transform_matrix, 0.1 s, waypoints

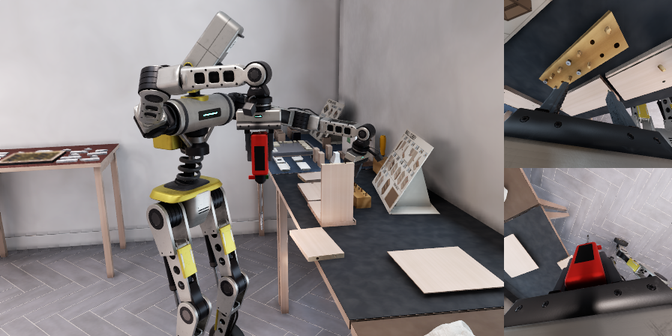R 537 -284 1169, 0 0 -100, -83 -56 0, 42. L 437 482 912, -34 7 -94, -16 -99 -2, 70. Base. Camera 1203 -1191 1432, -59 77 -25, 80 60 -3
right matrix: 0.557 -0.830 -0.004 0.537 -0.830 -0.557 -0.001 -0.284 -0.001 0.004 -1.000 1.169; gripper: 0.042
left matrix: 0.928 -0.158 -0.338 0.437 -0.142 -0.987 0.072 0.482 -0.345 -0.018 -0.938 0.912; gripper: 0.070
base: 0.000 0.000 0.000

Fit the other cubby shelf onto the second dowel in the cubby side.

right matrix: 0.564 -0.826 -0.006 0.537 -0.826 -0.564 0.000 -0.286 -0.003 0.005 -1.000 1.170; gripper: 0.032
left matrix: 0.926 -0.153 -0.344 0.439 -0.140 -0.988 0.063 0.481 -0.350 -0.010 -0.937 0.912
base: -0.026 -0.001 0.063
